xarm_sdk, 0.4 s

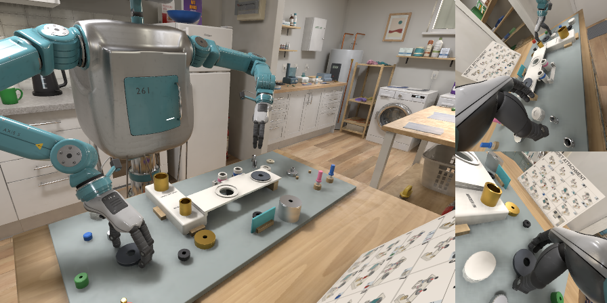R 481 -282 29, 1 1 -100, 97 25 1, 71, tips 15 4 125, 24 90 126, 6 90 125. L 384 257 123, 1 -1 -100, -64 77 -2, 66, tips 15 -6 125, 24 -87 126, 6 -87 126. Base. Camera 898 -439 436, -63 67 -39, 71 70 5
right.set_servo_cartesian([480.9, -282.4, 28.9, 179.6, -0.3, 104.8])
right.set_gripper_position(633)
right.move_thumb(15.3, 3.7, 124.7)
right.move_index(23.7, 90.1, 125.6)
right.move_middle(6.0, 90.3, 125.3)
left.set_servo_cartesian([383.9, 257.4, 122.5, -179.1, 0.3, -140.2])
left.set_gripper_position(581)
left.move_thumb(15.4, -6.5, 124.5)
left.move_index(23.6, -86.8, 125.8)
left.move_middle(6.5, -87.3, 125.6)
base.move(0.0, 0.0, 0.0)

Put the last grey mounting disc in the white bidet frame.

right.set_servo_cartesian([480.9, -282.4, 27.5, 179.6, -0.2, 104.8])
right.set_gripper_position(558)
right.move_thumb(15.3, 7.6, 124.6)
right.move_index(23.6, 86.1, 125.6)
right.move_middle(6.0, 85.2, 125.2)
left.set_gripper_position(583)
left.move_thumb(15.5, -6.2, 124.5)
left.move_index(23.6, -87.1, 125.8)
left.move_middle(6.4, -87.9, 125.6)
base.move(0.0, 0.1, 0.0)
